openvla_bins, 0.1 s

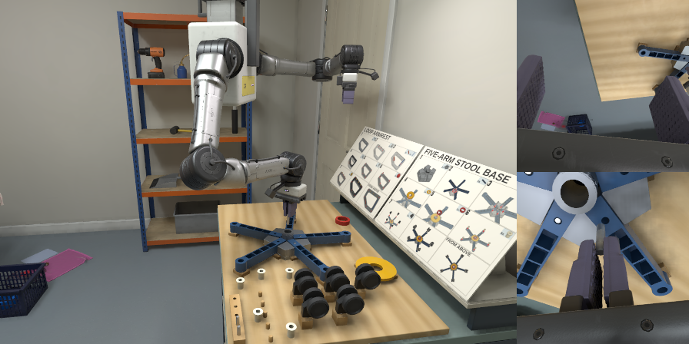R 108 138 1105, -1 96 29, -81 -18 55, 6. L 362 -293 1299, -1 96 29, -20 28 -94, 94. Base. Camera 1406, 1 -96 -29

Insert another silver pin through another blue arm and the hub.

128 132 131 128 128 128 1 128 128 128 128 128 128 255 128 128 128
